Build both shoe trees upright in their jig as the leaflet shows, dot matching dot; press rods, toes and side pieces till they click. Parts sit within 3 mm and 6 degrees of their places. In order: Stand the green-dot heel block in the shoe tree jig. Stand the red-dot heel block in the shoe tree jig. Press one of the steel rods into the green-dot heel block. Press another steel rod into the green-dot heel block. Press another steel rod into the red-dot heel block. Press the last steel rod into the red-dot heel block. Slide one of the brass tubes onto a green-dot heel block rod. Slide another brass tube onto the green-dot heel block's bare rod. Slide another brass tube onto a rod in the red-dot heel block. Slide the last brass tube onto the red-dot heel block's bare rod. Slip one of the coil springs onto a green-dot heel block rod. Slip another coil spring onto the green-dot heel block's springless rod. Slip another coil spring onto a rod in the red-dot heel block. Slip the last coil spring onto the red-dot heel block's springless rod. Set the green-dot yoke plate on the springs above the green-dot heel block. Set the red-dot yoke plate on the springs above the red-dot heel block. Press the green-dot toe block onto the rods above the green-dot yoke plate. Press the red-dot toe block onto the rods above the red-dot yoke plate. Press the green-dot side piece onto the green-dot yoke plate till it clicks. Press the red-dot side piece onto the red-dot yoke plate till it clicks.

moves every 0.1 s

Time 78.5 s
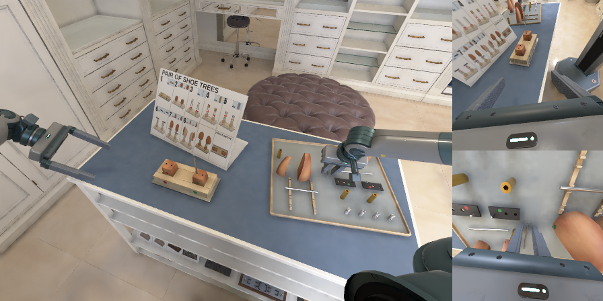C546 R600665383509594534403500525025e648565305 L396636372579562501502500400128e368574292 E481546

R500500499500500500475
hold
hold
hold
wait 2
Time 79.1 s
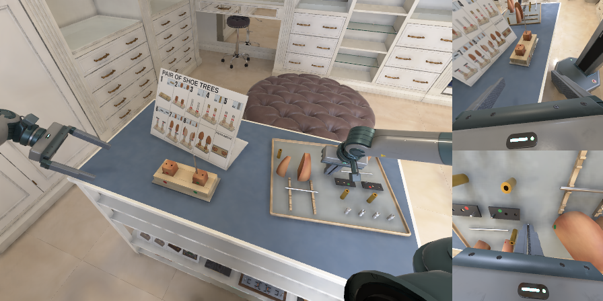C546 R601665383509594534403500525005e648565306 L396636372579562501502500400128e368574292 E481546

R500490499
R500477499
R500459500
R498447499
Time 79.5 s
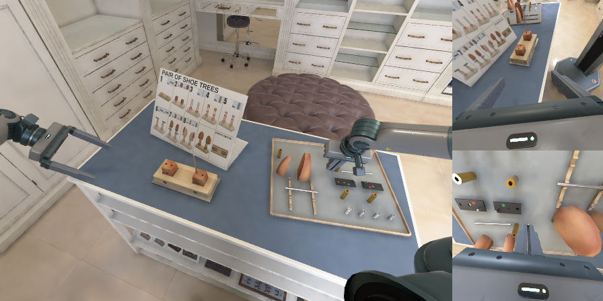C546 R601656383509594534403500525005e649562304 L396636372579562501502500400128e368574292 E481546

R496439498500500501500
R490438496499502503500
R475445494498504507500
R458457491496507512500
